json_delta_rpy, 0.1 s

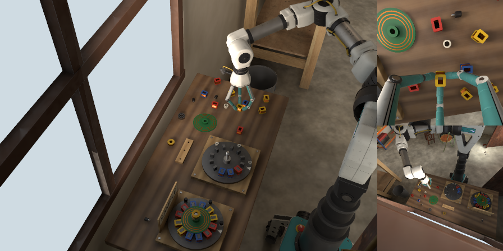R 513 -209 61, -8 1 -100, -58 -81 4, 22, tips 0 -17 199, 15 9 199, -15 9 199. Base. Camera 147 951 1386, 30 -56 -77, -89 -46 0

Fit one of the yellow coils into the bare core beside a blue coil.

{"arm": {"position": {"x": -2.8, "y": 21.0, "z": 14.1}, "rotation": {"roll": 0.3, "pitch": -0.1, "yaw": 5.4}, "grip": 0.04}}
